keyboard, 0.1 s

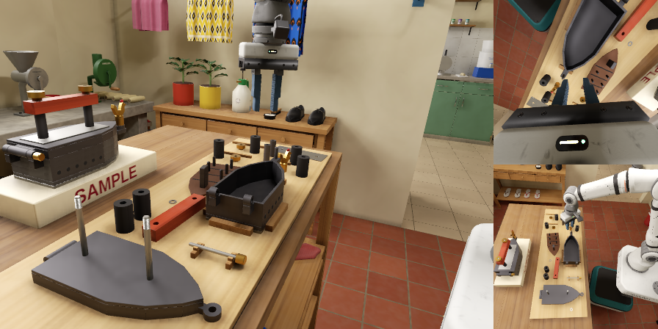R 44 119 692, 0 100 0, -97 0 -25, 28. Camera 1139, 2 34 94, 100 -5 0

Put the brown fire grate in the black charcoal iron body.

> a17 f10 s2 e4
